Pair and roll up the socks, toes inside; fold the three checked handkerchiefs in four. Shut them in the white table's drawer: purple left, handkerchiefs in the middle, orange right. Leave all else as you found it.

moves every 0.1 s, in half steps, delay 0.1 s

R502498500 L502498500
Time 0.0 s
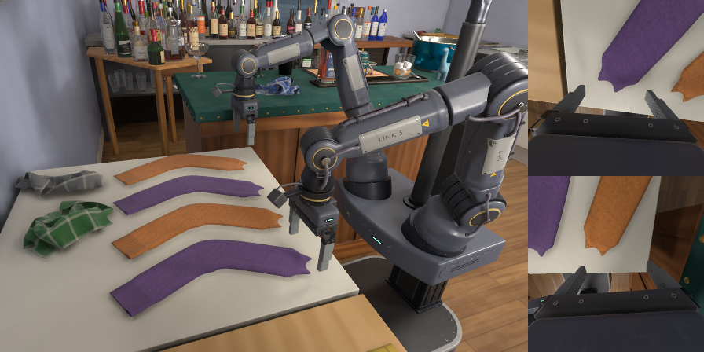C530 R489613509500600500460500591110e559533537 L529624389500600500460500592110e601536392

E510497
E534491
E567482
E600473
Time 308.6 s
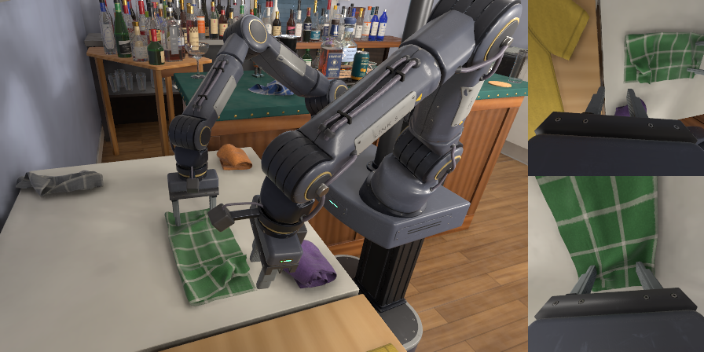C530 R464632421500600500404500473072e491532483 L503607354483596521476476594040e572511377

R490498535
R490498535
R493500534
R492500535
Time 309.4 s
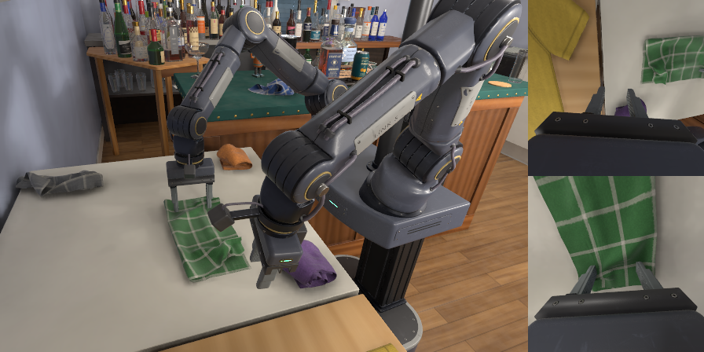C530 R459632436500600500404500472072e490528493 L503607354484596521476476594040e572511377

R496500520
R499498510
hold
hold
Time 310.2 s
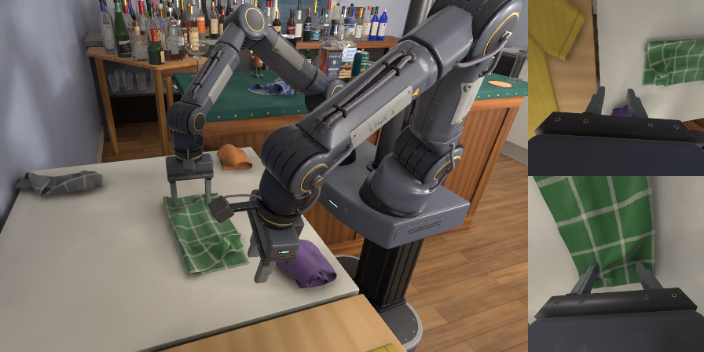C530 R459630438500600500404500473067e490527495 L501607360481597515474480594040e573509380

R501476498 L481498563484490505500
R500476500500500500496 L482498559483490507497
R499476497 L482498561483490507500
R499480497500500500493 L484498560483488507500
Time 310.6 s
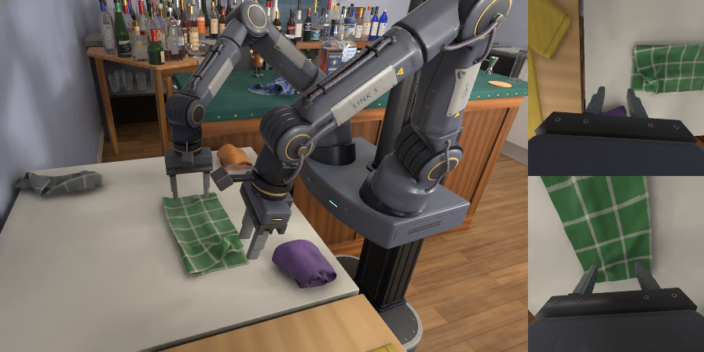C530 R458625438500600500404500473067e492525496 L497607373476597502467490594037e573504388

R499482497 L482500561483488507500
R499484497500502500493 L482500561483488507500
R497486495500514500500 L483500558487492506500
R496488492500526500497e498504493 L485502556494496506500
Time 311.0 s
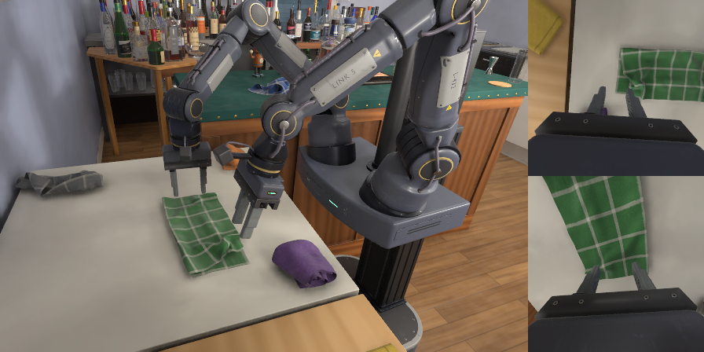C530 R458622437500600500403500477058e492525496 L493607386472595488460500592037e570502398

R496490488502530501500 L486506554
R492492485502532501497 L484510554499500502500
R490492480503534499500 L484514554499500502500
R487490477503534499500 L484514554499500504500
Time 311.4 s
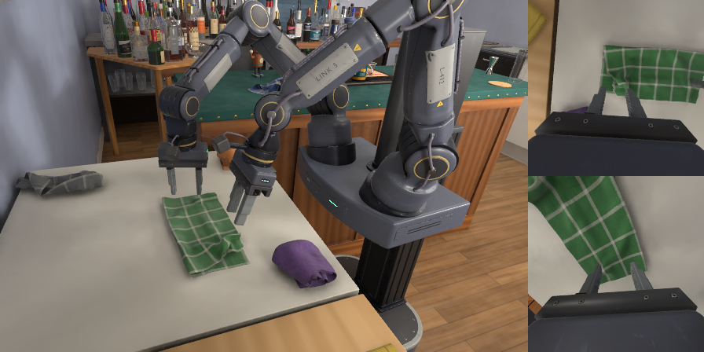C530 R456620433501600502400501500052e492526492 L489609397470594487460500591037e565501405

R488492473502534501500 L485516552499500504500
R491492472502532501495 L486518548499500504500
R491494472502532501500 L487520546499500504500
R491494470500534500497 L488520542
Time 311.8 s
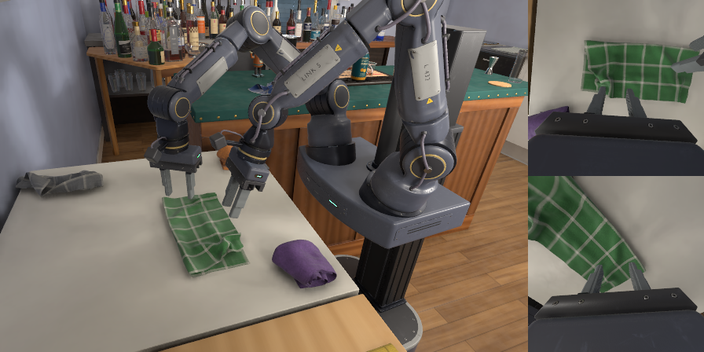C530 R453618427501600503403501525047e493529485 L485614407467593486459500591037e559502413

R493494470500534500500 L489518539499500504500
R494494473502532501497 L490518535
R499496472502534501500 L494518530499500504500
R502498475503534499500 L492514523
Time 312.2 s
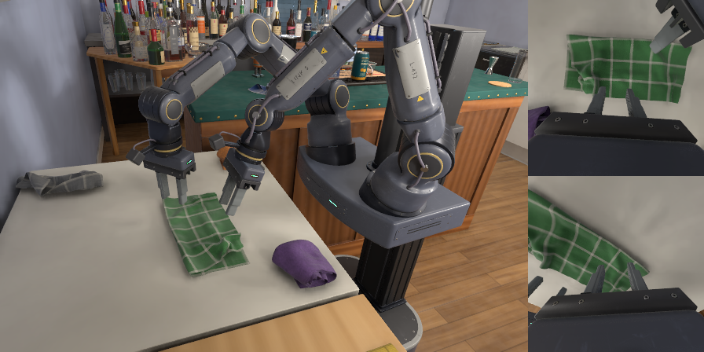C530 R452618421502600504411500546041e493532480 L483618414465593485459500591037e556504418

R505498479503532499500 L496512518
R509502480500532500500 L496512513499500502500
R509504480500534500500 L497512509
R509508480500534500497 L499510508
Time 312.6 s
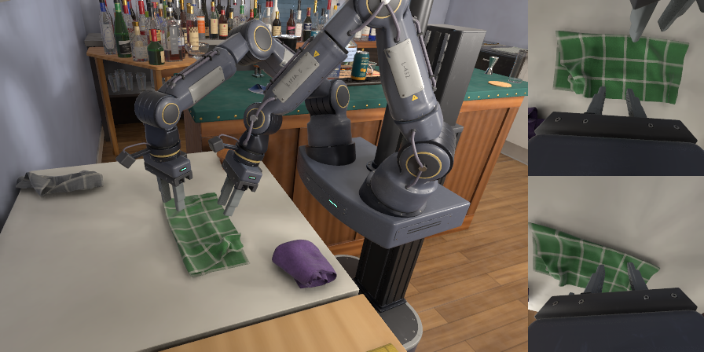C530 R453618416504600504428500569041e494535474 L482621418464592484459500591037e552506424

R511514479500532500500 L499510508
R511516479500532500495 L499510508
R511518480501534498500 L498510506
R511518480501532498500 L499508504
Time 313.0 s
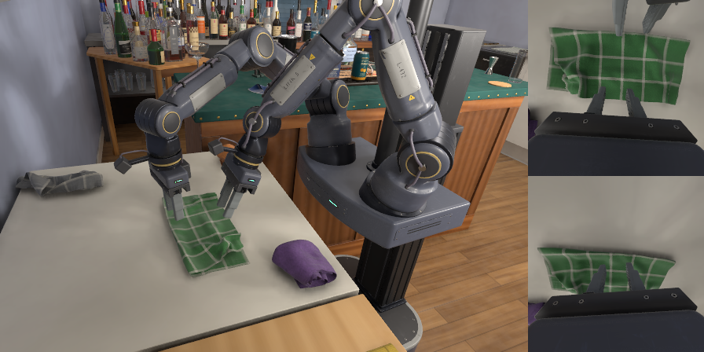C530 R455622411506600503447500585036e495538470 L481623419464592484459500591037e550507426

R510516482500526500500 L501506503
R506510489500518500500 L501504503
R504504495500508500500
hold
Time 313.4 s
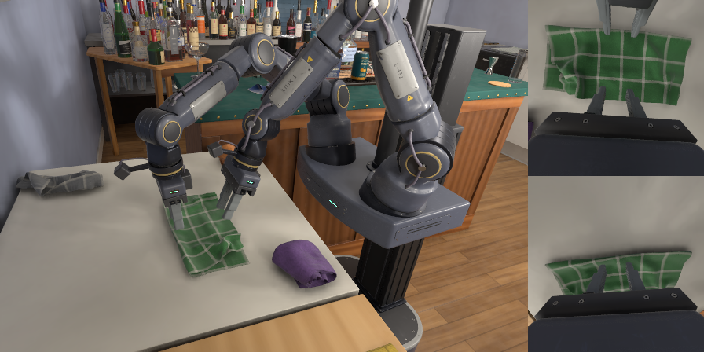C530 R456624408507600503460500591036e496540467 L481625420464592484459500591037e549508427

hold
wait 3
L503498499
hold
hold
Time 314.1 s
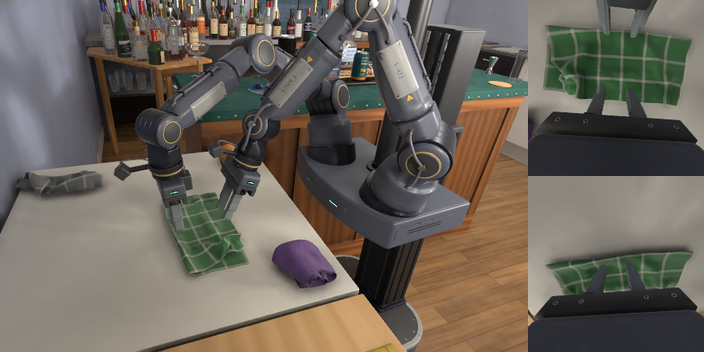C530 R456625408507600503459500591036e496541467 L481625419464592484459500591037e549508427

hold
R501516503 L501512503
R501530503 L501524503
R501524503 L502520501
L502506501
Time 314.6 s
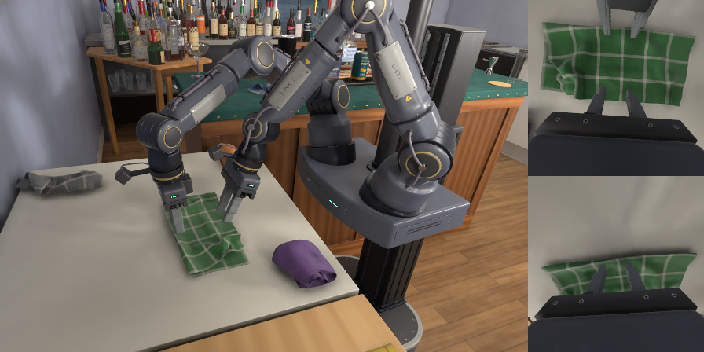C530 R456629409507600503460500591036e495542466 L481628420464592484459500591037e547509429

R502498501
hold
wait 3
R503498499
hold
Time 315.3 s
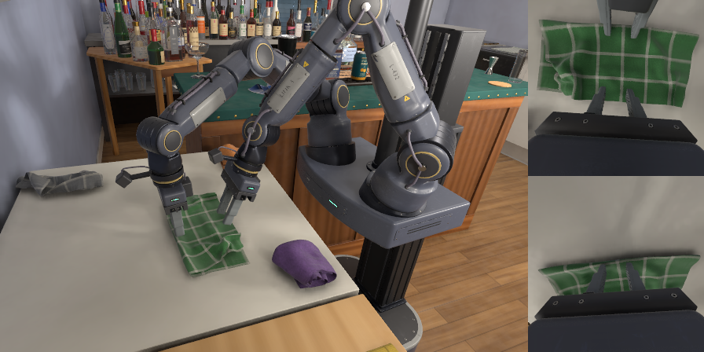C530 R456629409507600503459500591036e495542466 L481628420464592484459500591037e547509429

hold
hold
R501504503 L502504501
R501510503 L502510501
R502514501 L502514501
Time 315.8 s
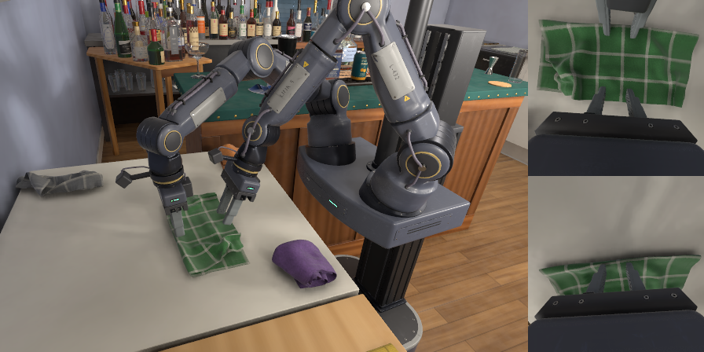C530 R456630408507600503459500591036e495543466 L481629420464592484459500591037e546510429

R502512501 L502512501
R502508501 L502508501
hold
hold
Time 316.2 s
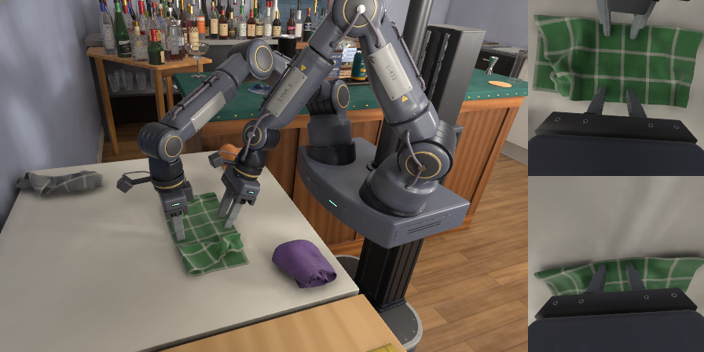C530 R456632408506600503459500591036e495544466 L481631420464592484459500591037e545511430

hold
R502502501500500500492 L502504501500502500490
L502502501500502500490
L502502501500500500490
hold
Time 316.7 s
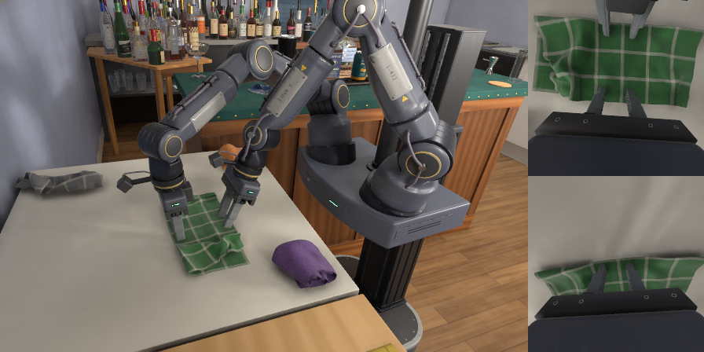C530 R456632408506600503460500591036e495544466 L481631420464592485460500592037e545511430

hold
L502502501501500498503
R501502503500500500495 L502502501501500498496
L502502501500500500500
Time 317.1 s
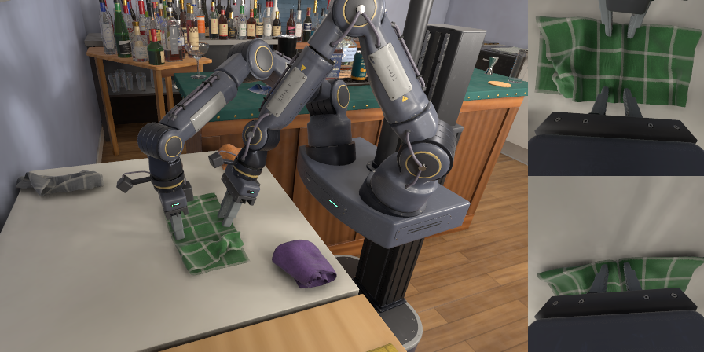C530 R456632408506600503460500591023e495544466 L481631420464592485460500592027e545511430

hold
hold
hold
hold
R502502501500500500493 L502502501500500500493
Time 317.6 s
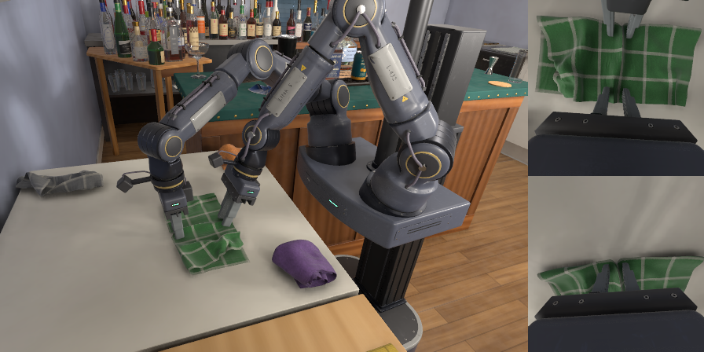C530 R456632408506600503460500591023e495544466 L481631420464592484460500592023e545511430

hold
hold
R502502501500500500504
hold
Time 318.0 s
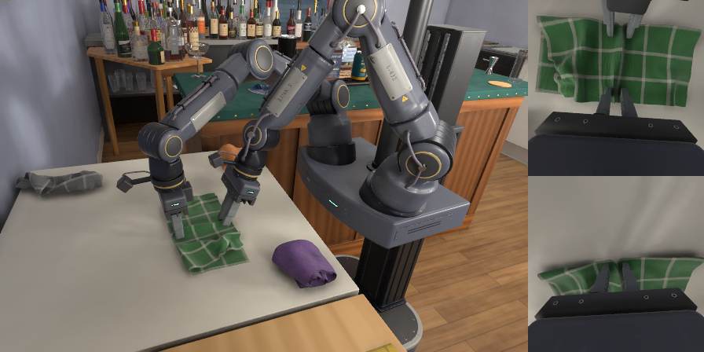C530 R456632408506600502460500591019e495544466 L481631420464592485460500592016e545511430

hold
R501502503501500498494 L502502501500500500494
hold
hold
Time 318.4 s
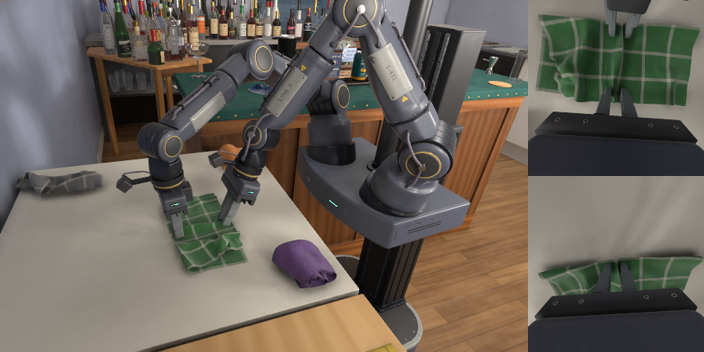C530 R456632408507600503460500591017e495544466 L481631420464592485460499591014e545511430

R502502501500500500504
hold
hold
R504502501500500500497 L502502501500500500497
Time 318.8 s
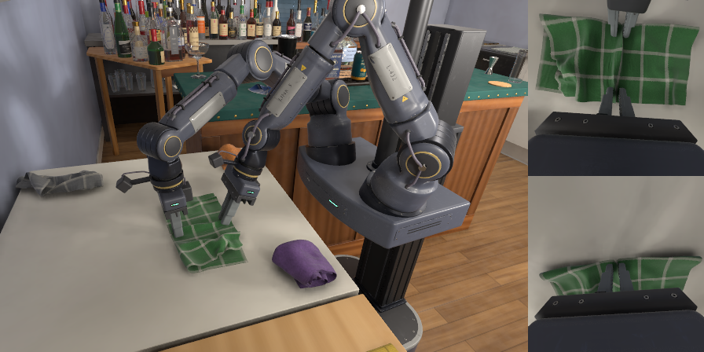C530 R456632408507600503460500591011e495544466 L481631420464592484460500591011e545511430

L502502501500500500497
R502502501500500500496
hold
R502502501500500500495 L502502501500500500495
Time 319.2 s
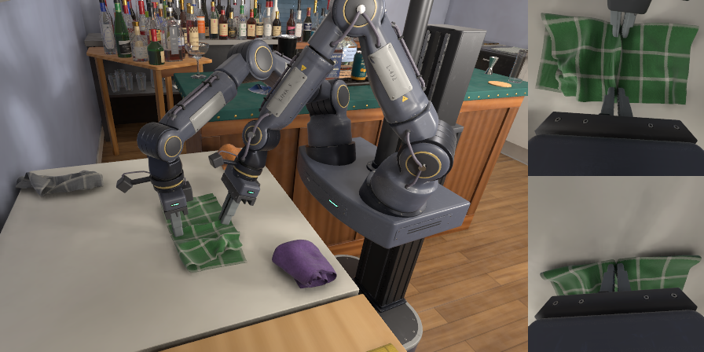C530 R456632408507600503460500592005e495544466 L481631420464592484460500591006e545511430

hold
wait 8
R504496501 L501496503
R504486501 L501490503
R502474501 L502480501
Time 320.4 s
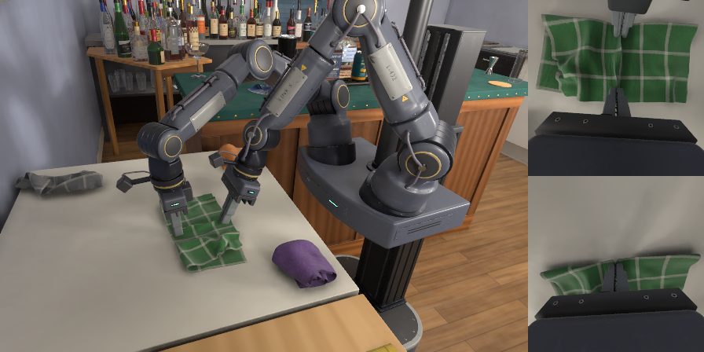C530 R456632408507600503460500592002e495544466 L481631420464592484460500591002e545511430

R504468501 L504474501
R504464501 L504468501
R504462501 L504466501
R503458503 L504460501
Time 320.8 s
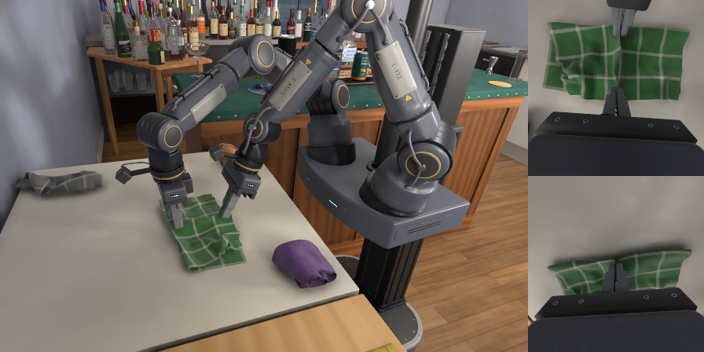C530 R456625409507600503460500592002e496540467 L481625420464592485460499591002e550507427

R505454504 L506456502
R508454503 L507454504
R508454503 L507454504
R506464502 L505462504
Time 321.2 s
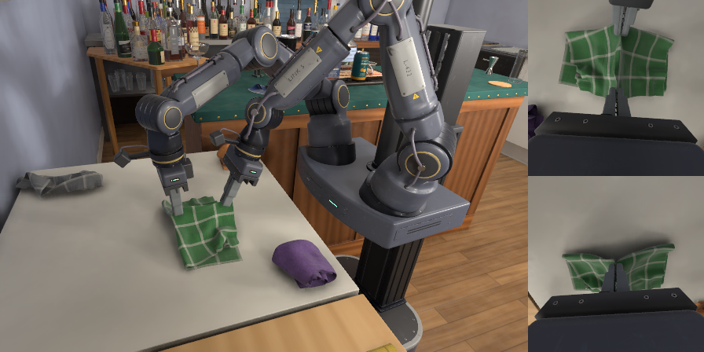C530 R457616409507600502460500592002e498536469 L482617420464592485460499591002e555504424

R503476503 L504476501
R503488503 L502488501
hold
hold
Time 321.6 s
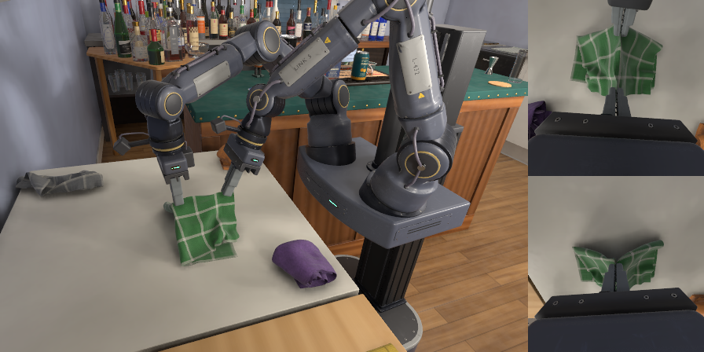C530 R458611409507600503460500592002e499534470 L483611420464592485460499591002e560502422

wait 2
R496504499 L499504497
R493510496 L496512492
R490518492 L493518489
R490522492 L491522489
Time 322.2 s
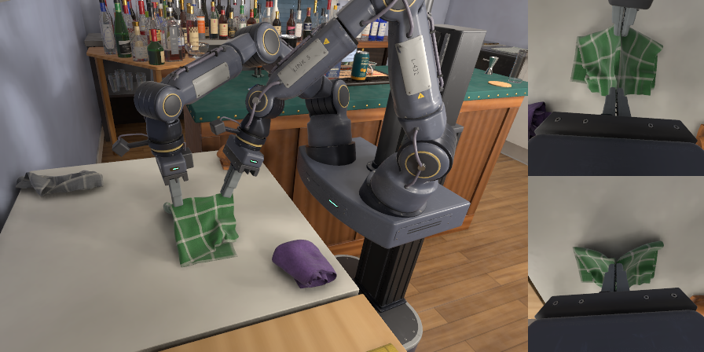C530 R456612408507600503460500592002e498537468 L482613419464592484460500591002e557503422

R490526492 L491524489
R490526492 L491526489
R491528495 L491526489
R491528495 L492528491
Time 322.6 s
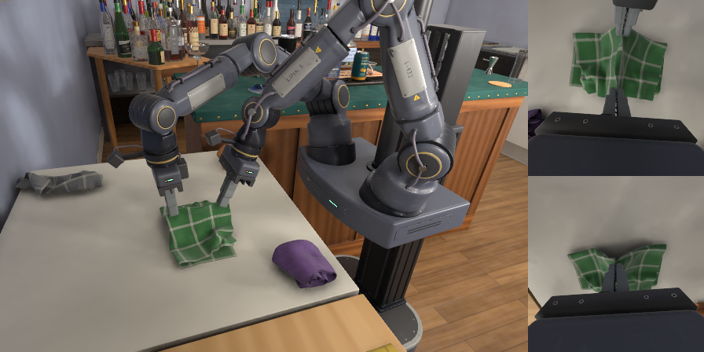C530 R454617407507600503460500592002e497541466 L480617417464592485460499592002e553505422

R493530496 L494526494
R495528496 L496526494
R496522499 L497520495
R498514499 L499514497
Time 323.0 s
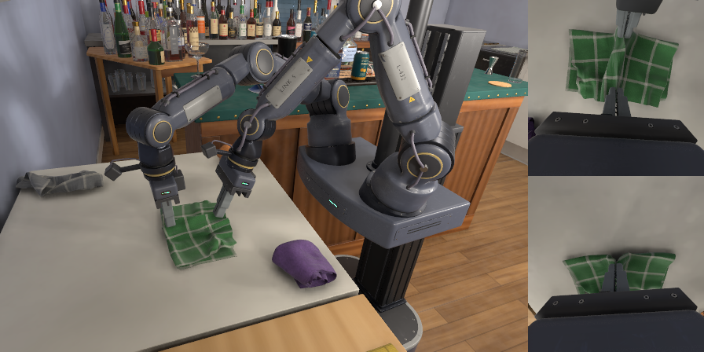C530 R452625405507600503460500592002e495546464 L478624415464592484460500591002e547509423

L500506500
hold
R502498501
hold
hold
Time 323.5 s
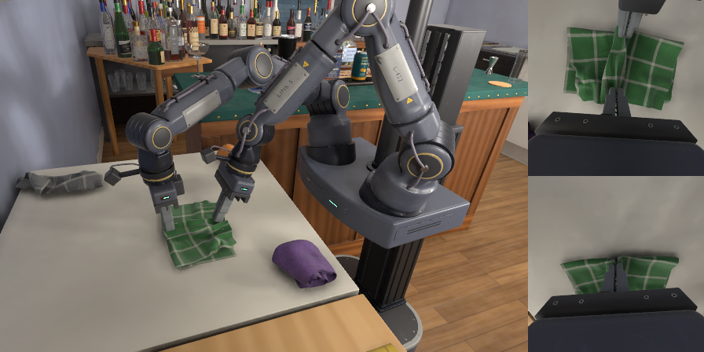C530 R452626405507600503460500592002e495547464 L478626415464592485460499591002e547509424

R502500501500500500522 L501498503500500500522
hold
hold
hold
hold
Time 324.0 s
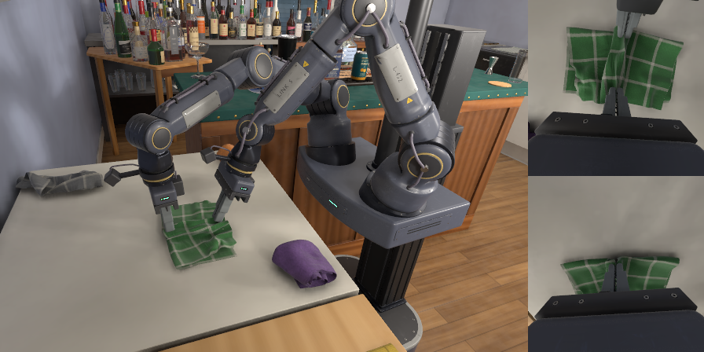C530 R452626405507600503460500592004e495547464 L478626415464592485460499591006e547509424

hold
hold
hold
R501480503500500500507 L506484500498500499507
R499462508500500500514 L511466497498500499514
